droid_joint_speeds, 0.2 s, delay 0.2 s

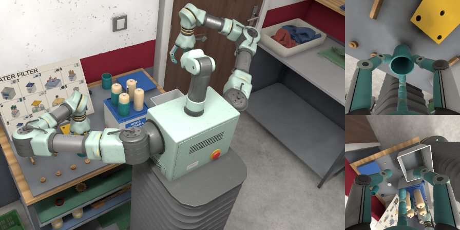R joints 112 52 -90 106 -119 130 58, 450 -284 1158, 0 0 -100, -64 77 0, 54, tips 0 -35 147, 30 17 146, -30 17 146. L joints 75 52 -89 115 -135 101 6, 432 253 891, -1 0 -100, 90 -43 -1, 50, tips 0 32 147, 30 -18 147, -28 -16 147. Torso joints 406. Base. Camera -574 601 2065, 56 -47 -68, -56 -82 11

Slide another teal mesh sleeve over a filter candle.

[0.00, 0.00, 0.00, 0.00, 0.00, 0.00, 0.00, 0.62, 0.000, 0.000, 0.000, 0.000, 0.000, 0.000, 0.000, 0.000, 0.000, 0.03, 0.01, 0.01, 0.03, 0.02, 0.03, 0.00, 0.77, 0.000, -0.035, -0.009, -0.044, 0.027, -0.013, 0.042, 0.023, -0.018, 0.000, 0.000, 0.000, 0.00]
